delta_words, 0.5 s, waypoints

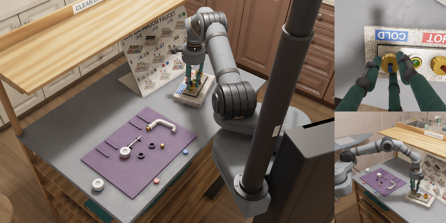R 114 991 1202, 0 100 0, -37 0 93, 34. Base. Camera 1072, 0 70 72, 100 0 0

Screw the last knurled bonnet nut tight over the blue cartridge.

R up 1 cw 62 close 12 B500500500
